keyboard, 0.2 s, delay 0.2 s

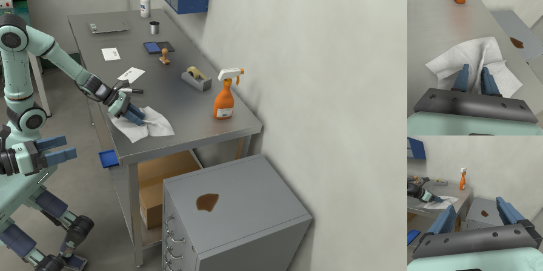R -315 651 669, 83 7 55, 54 -32 -78, 94. L -177 844 1052, 79 61 -5, -7 0 -100, 30. Camera 1714, 6 65 76, 100 -9 0

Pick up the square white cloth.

L> a1 s1 x17
